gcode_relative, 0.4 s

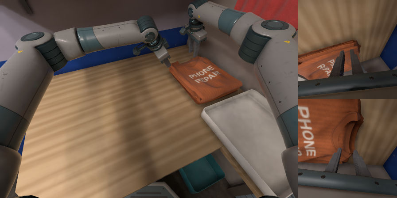R 869 -272 911, 21 -21 -96, 90 42 10, 38. L 731 -99 933, 40 -41 -82, 88 41 22, 18. Base. Head 0 50. Camera 134 0 1348, 64 0 -77, 0 -100 0

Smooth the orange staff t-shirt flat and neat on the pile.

T1 G91 G1 X-9.9 Y13.0 Z-5.6 A-0.9 B1.2 C0.0 S37.6
T2 G91 G1 X-28.0 Y6.0 Z1.7 A-1.6 B-0.4 C-0.4 S10.6
